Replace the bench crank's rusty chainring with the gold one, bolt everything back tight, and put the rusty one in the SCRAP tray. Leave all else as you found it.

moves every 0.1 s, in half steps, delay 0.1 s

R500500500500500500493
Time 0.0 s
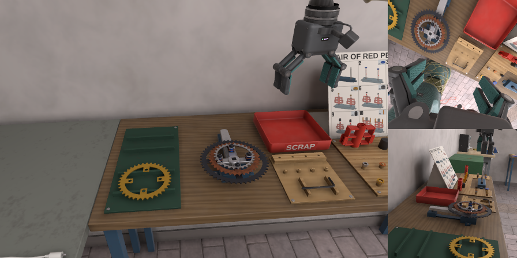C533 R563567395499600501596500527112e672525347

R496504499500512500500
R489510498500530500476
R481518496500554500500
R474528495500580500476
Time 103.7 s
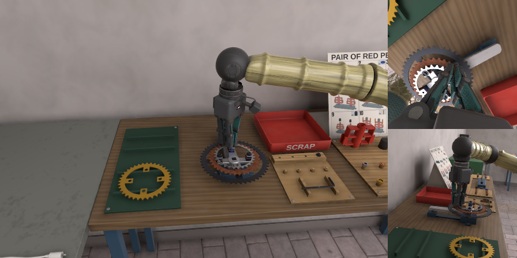C533 R522618415499600500568501573008e639577391

hold
R500498500500508500510
R502498502502520500507
R505496503502552500500
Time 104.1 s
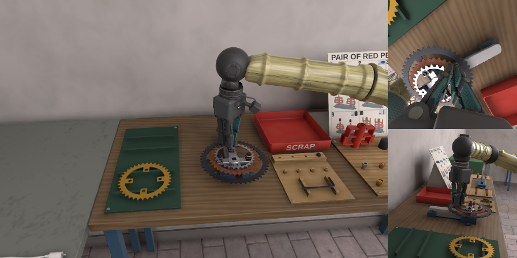C533 R522618415499600500569501572008e640577391

R507496505500584500500
R511498504498600500500e509484494
R513500501498604500500e511486494
R513500501500604500500e512480491
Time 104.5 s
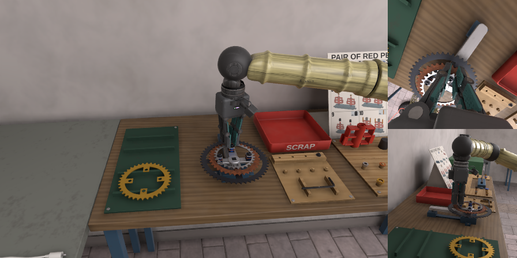C533 R524617416499600501597501526015e641573390

R512498498500604500500e512476489
R511498494500604500500e512476489
R511500494500604500500
R509500492500604500500
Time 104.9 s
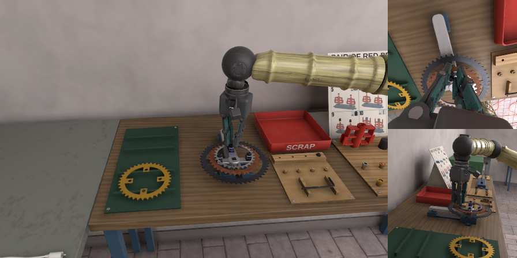C533 R526617415499600501586501450015e644568388

R508500488500604500500
R505500487500602502500
R503498487500602502500e506478489
R499500488498600500500
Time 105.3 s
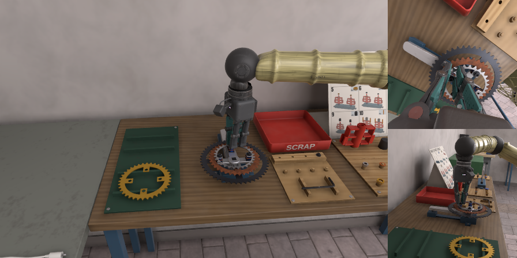C533 R528618413499600501526502403015e646562384

R497500486498600500500
R495500487500604500500
R493498487500604500500
R490498490500604500500
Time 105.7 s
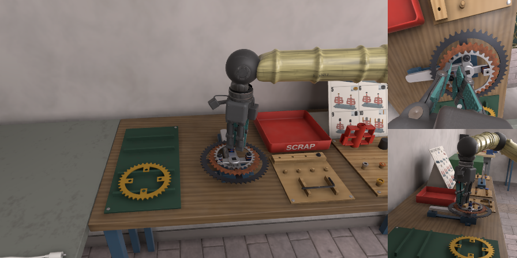C533 R528618410499600501451500413015e645555382

R488498492500604500500e485468487
R487498495500604500500
R487502497500604500500
R487500499500606502500
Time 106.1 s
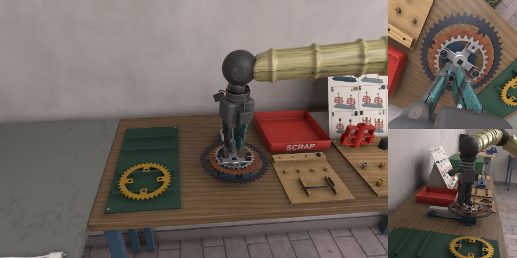C533 R525618408499600501404500473015e641548379

R487498499500606502500
R486498503500608500500e473462481
R485498507500608500500
R488500509500610500500
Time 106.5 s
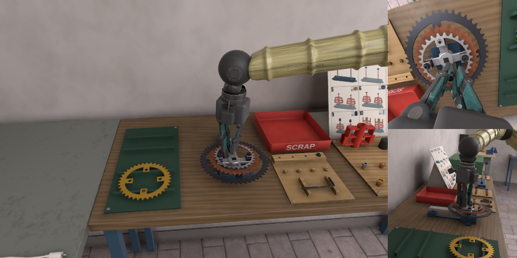C533 R522617409499600501414499551015e636539374

R492498512500608500500
R495500507500572500500
R498502502500526500485
R500502500500500500500
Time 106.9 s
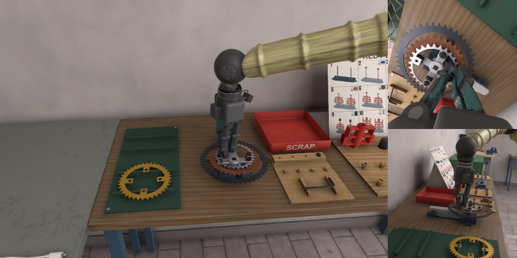C533 R520618411499600501469499595015e630530369

R502500500500488500500
R503502495500450500500
R506502491500408500500
R510502492500390500500
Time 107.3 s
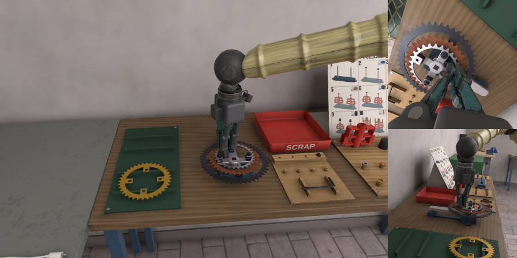C533 R521618410499600501455499589008e631532370

R511502494500388500500e536550527
R512502498500390500500e534552527
R512502499500390500500
R513502503500390500500
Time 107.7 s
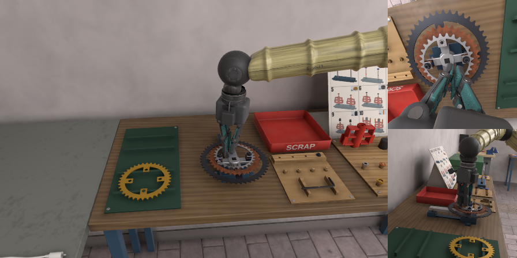C533 R523618408499600501404499529008e638542376

R511502506500392500500
R510502510500394500500
R509502512500394500500
R507502513500394500500
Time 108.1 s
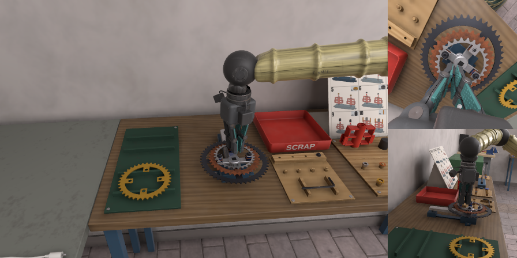C533 R527618408499600501413500451008e643550379

R503502516500396500500e510542518
R501502516500398500500e508542519
R497502515502398502500e503536516
R495502515502400502500e501530512
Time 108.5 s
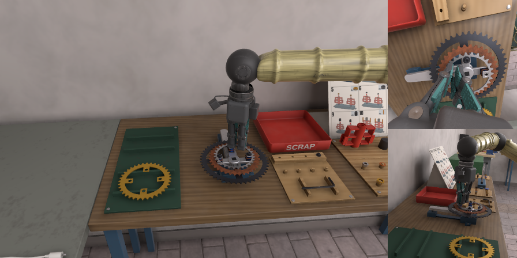C533 R529618411500600500472500404008e645558383

R493502514500398502500e497532513
R491502514500398502500e495532513
R488502513502398502500e493530514
R486500509502398502500e491530514
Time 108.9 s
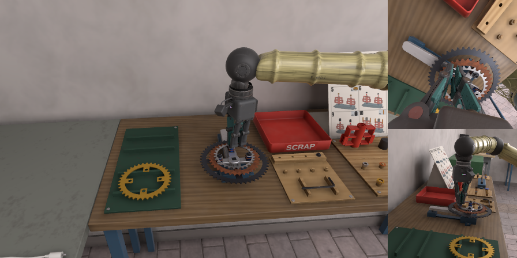C533 R528618414499600500546500411008e645565386

R483500508500396502500
R483500506500394500500
R482500502500394502500
R484500499500394502500
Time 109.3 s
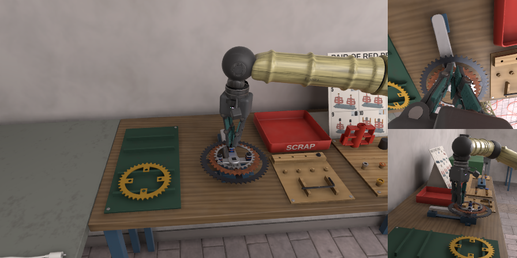C533 R526618416500600500595500469008e643570388

R485500495500394502500
R486500493500394502500e490526510
R488500490500394500500e490528510
R490500492500422500500
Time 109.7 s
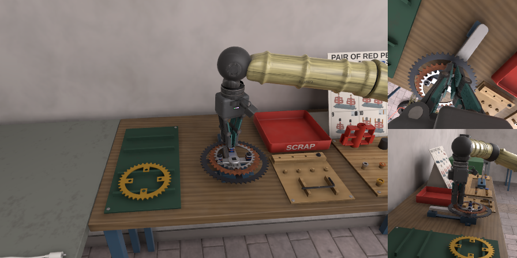C533 R523618416499600501589500546008e640574390

R497500495500464500500
hold
hold
R500500500500506500510
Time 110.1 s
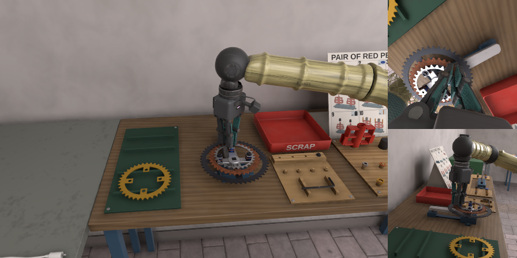C533 R522618415499600501568500573008e639577391

R502498500500518500507
R505498503500550500500
R509498506500584500500
R511496504500600502500
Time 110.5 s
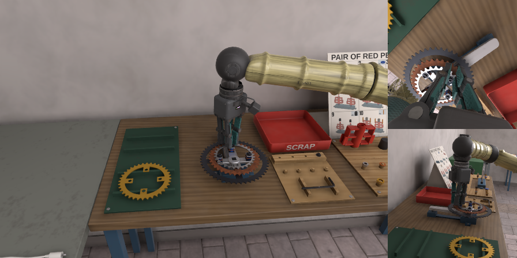C533 R522617415499600501581500559015e640575391

R513498501500604502500e512482491
R512498499500604500500e512482491
R512500499498604500500e512482491
R511500496498604500500e514482491
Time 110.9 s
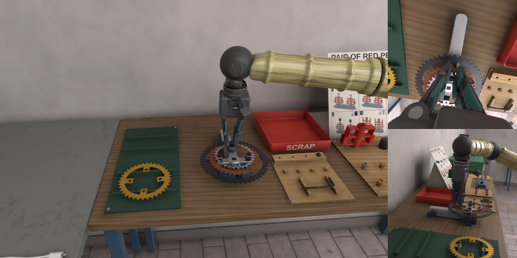C533 R525617416499600501599501487015e642571389

R511500494500604500500
R509500492500604500500
R508500488500604500500
R505498487500604500500
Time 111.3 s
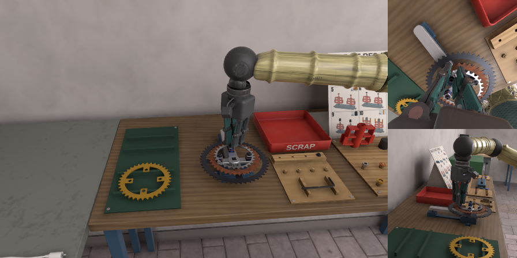C533 R527617415499600501560501420015e645566386

R501498487500602500500e504474489
R499500486500600502500e502476489
R497500486500600502500e499472488
R497498486500602500500e495468487
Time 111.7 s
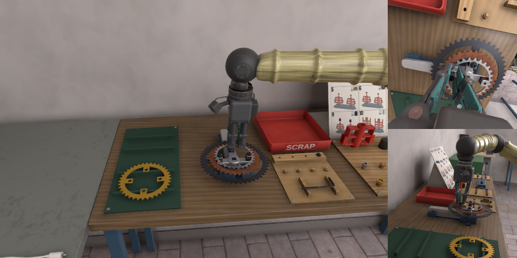C533 R528617412499600501488501401015e646559383

R493498487500604500500
R490500490500604500500
R488500492500604500500
R489500494498604500500
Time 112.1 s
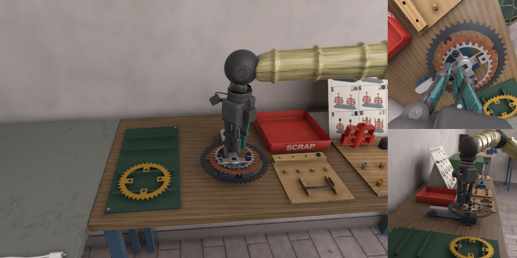C533 R527617409499600501422500438015e644552380

R487498497500604502500e483466485
R485498499500606502500
R486500501500608500500
R486500503500608500500
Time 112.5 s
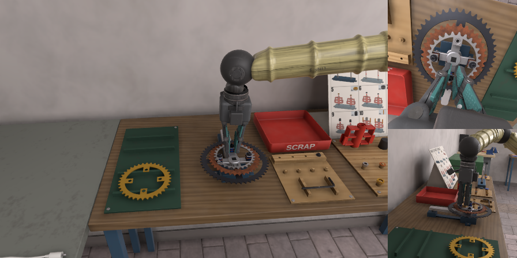C533 R524617408499600501401499513015e639544377

R487498505500608500500
R490498508500610500500e471462478
R492500512500608500500
R496500509500570500500
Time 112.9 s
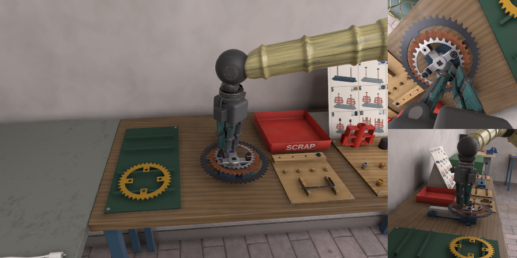C533 R521617410499600501442499581015e633534372

R498500502500526500485
R500502498500502500500
R500502498500488500500
R503502495500450500500
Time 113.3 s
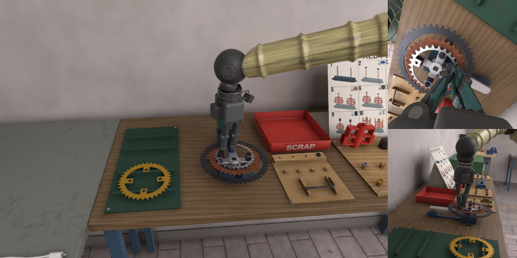C533 R521618411499600501470499595008e630531370

R506500491500408500500
R510502490500390500500
R511502494500388500500
R512502498500388500500
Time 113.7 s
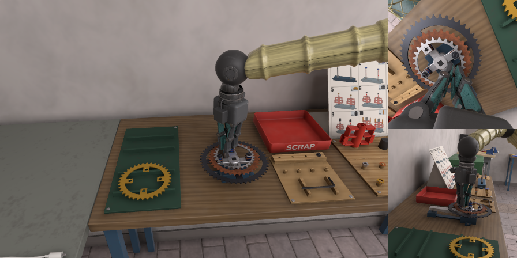C533 R522618409500600501424499565008e635537373

R512502499500388500500e532550524
R513502503500390500500e530550524
R511502506500392500500
R510502508500394500500
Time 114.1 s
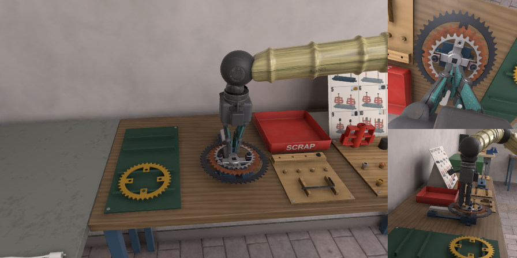C533 R525617408499600501401500488008e641546378

R508502510500394500500
R507502513500394500500
R503502516500396500500
R501502516500398500500e508542517
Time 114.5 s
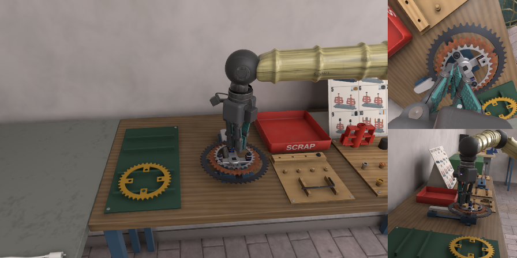C533 R528617409499600501438500421008e645554381

R497502515500398502500
R495502515500398502500
R493502514502400502500
R490500512502400502500
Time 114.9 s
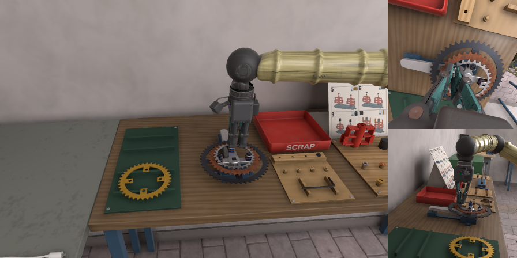C533 R529617412499600500510500400008e646561384

R488500511502398502500
R486500509502396502500e491532514
R485500507500394500500e489534515
R483500506500394500500e486530513
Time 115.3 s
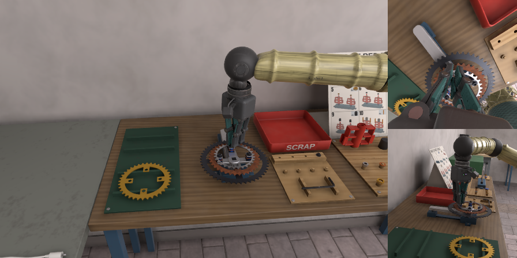C533 R527617415500600501576501435008e644567387

R482500502500394502500
R484500499500394502500
R485500495500394502500
R486500493500394502500
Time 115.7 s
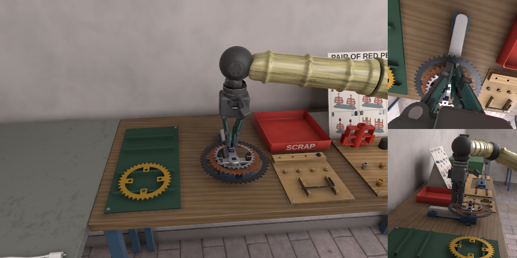C533 R524617416500600501600500508008e641572389

R488500490500394500500e490526510
R490500492500422500500
R495500495500464500500
hold
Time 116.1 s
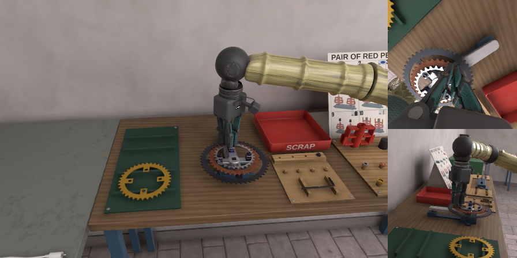C533 R522617415499600501571499571008e639576391

hold
R502500500498506500510
R502498500498518500507
R505498503500552500500
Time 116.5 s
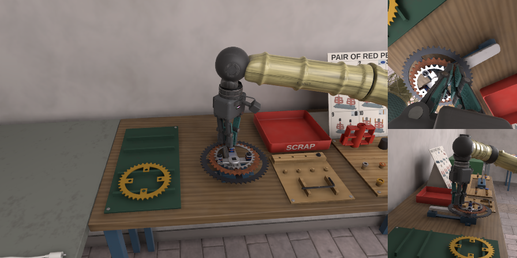C533 R522617415499600501569500572009e639577391

R508496507500586500500
R511496506500600500500
R513498501500602500500e514482491
R512500499500604502500e515488493
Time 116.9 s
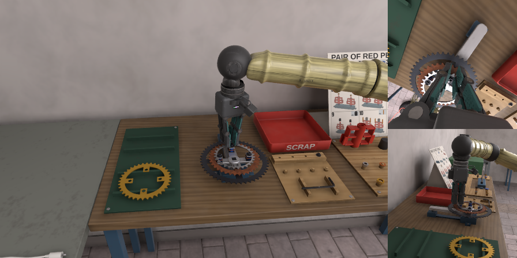C533 R524617416499600501597500525015e641573390

R512500499500604502500
R513500495500604500500
R510500492500604500500
R508498490500604500500
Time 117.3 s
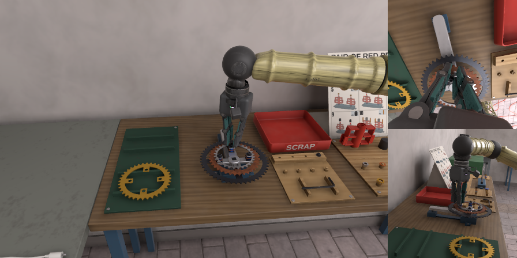C533 R526617415499600501586501450015e644569387

R508500490498604500500e508478490
R505500487498604500500e506480491
R501500487500602500500
R499498488500600500500
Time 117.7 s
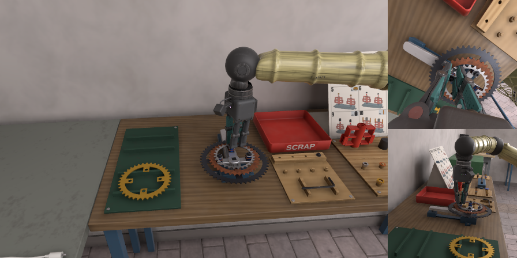C533 R528617413499600501525501403015e646563385

R497498486500600500500
R495500487500602500500
R493500487500604500500e493470487
R492498490500604500500e491472488
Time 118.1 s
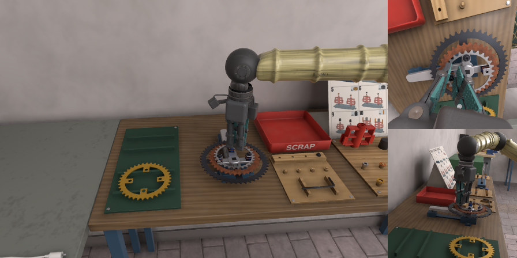C533 R528617410499600501451500413015e645555382

R490498492500604502500
R489500494500604500500
R485498495500604500500
R484500499500606500500
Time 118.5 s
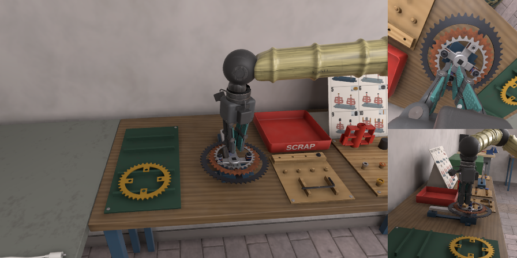C533 R526617408499600501404499473015e642548379

R486500501500608500500e478464484
R489498504500608502500
R489500506500608500500
R490498508500610500500
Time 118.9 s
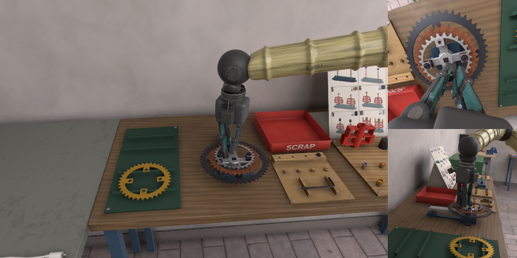C533 R522617409499600501414499551015e637539375

R490498510500608500500
R495500507500570500500
R498502502500526500485
R500502500500500500500
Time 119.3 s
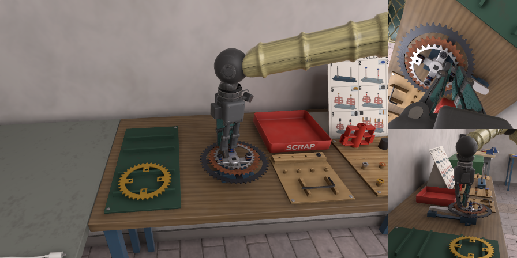C533 R521617411499600501469499595015e630531370

R500502498500488500500
R503502495502450500500
R506502491502408500500e530540524
R510502492500390500500
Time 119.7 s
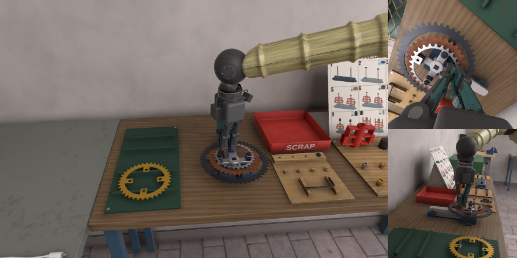C533 R521617410499600501455499590008e632532371

R511502494498388500500
R512502498500388500500
R512502499500390500500
R513502503500390500500
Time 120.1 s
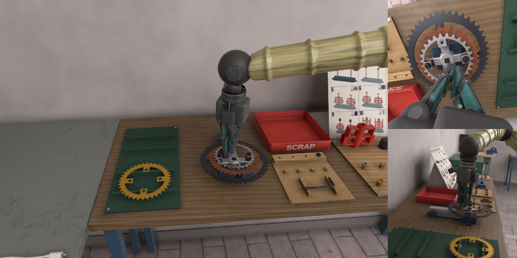C533 R523617408499600501404499528008e638542376

R511502506500392500500e525548521
R510502510500394500500
R509502512500394500500
R507502513500394500500
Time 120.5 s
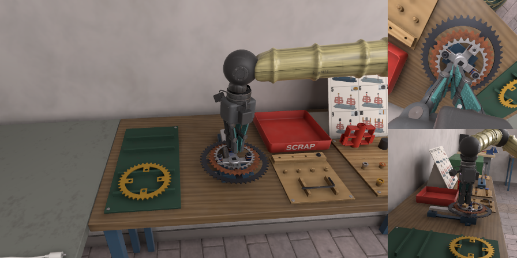C533 R527617408499600501413500451008e643551380

R503502514502396500500
R501502516502398502500
R497502515500398502500e503538516
R495502515500398500500e499538516
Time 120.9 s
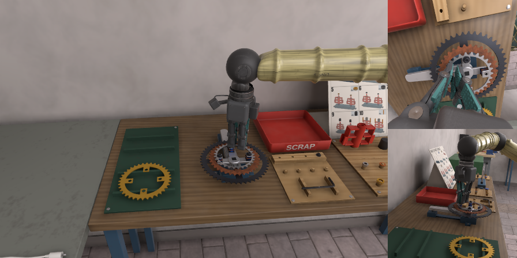C533 R529617411499600501472501404008e646558383

R493502514502398500500e497534515
R490502512502400502500e495532513
R488502511500398502500e493530514
R486500509500396502500e490526512
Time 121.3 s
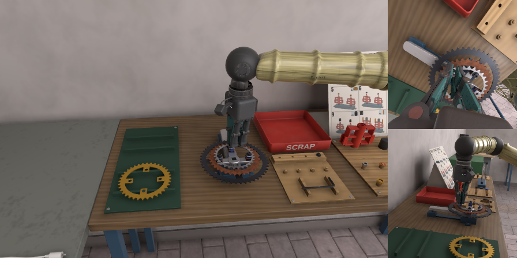C533 R528617414500600501545501411008e645565386

R485500507500396502500e488526513
R482500504500394502500e488528513
R482500502500394502500e486524511
R483500497500394500500e488526511
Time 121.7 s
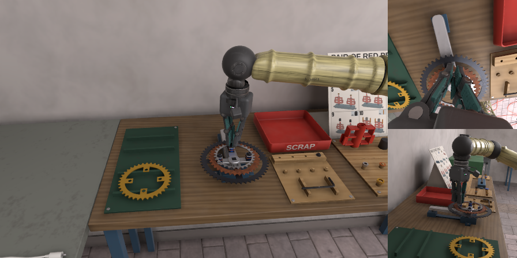C533 R526617416499600501595501469008e643570388

R485500495500394500500
R486500493500394502500
R488500490500396502500
R490500492500422500500
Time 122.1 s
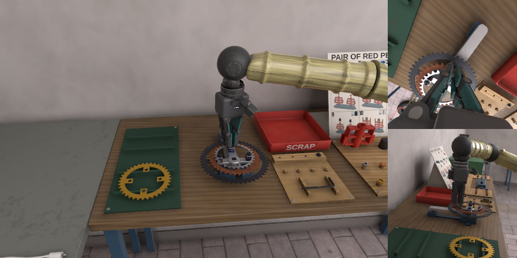C533 R523617416499600501589500545008e640575390

R497500495500464500500
R500500498500490500500
hold
R500500498500500500510
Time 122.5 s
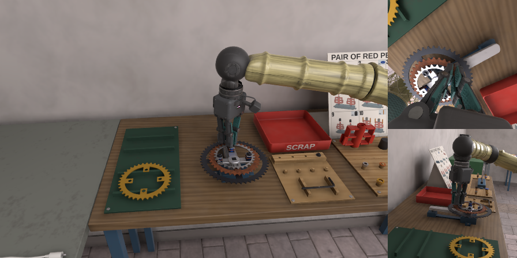C533 R522617415499600501568500573008e639576391

R500500500500504500507
R500498500500510500500
R502498502500536500500
R507498505500572500500e505492497
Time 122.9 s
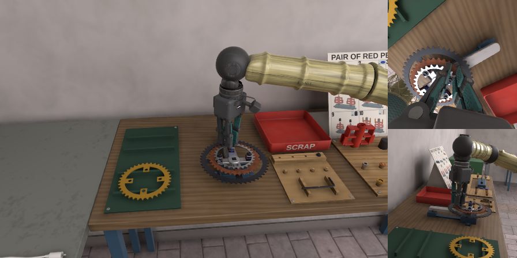C533 R522617415499600501571500571015e639576391

R511496506498596500500
R513498503498604500500
R513498501500604500500
R512500499500604500500
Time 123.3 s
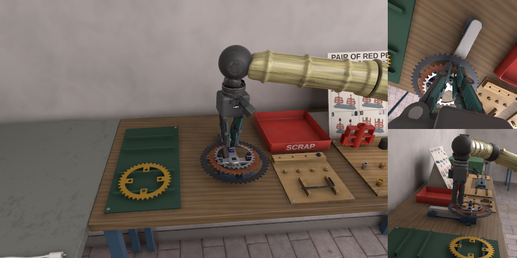C533 R524617416499600501599501514015e641573390

R512500498500604500500e514484491
R511500494500604500500
R510500492500602500500
R508498488500604502500
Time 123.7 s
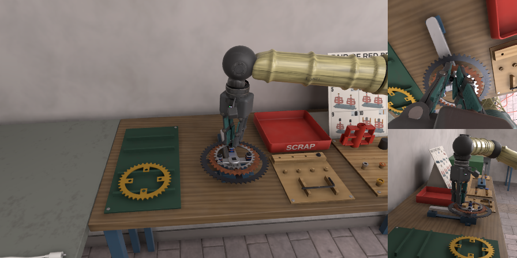C533 R527617415499600501580501440015e644568387

R505498487500604500500
R503500487500602500500e504476489
R499500488500600500500
R499500488498600502500
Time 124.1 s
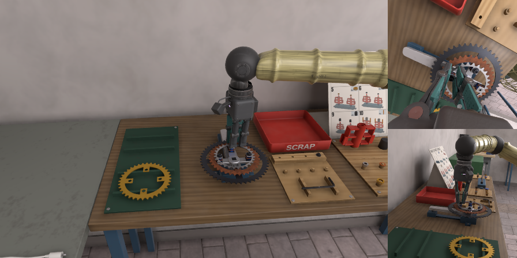C533 R528617413499600501514501401015e645562384

R495498487500602502500
R493500487500604500500
R491500488500604500500e489468488
R490498492500604500500
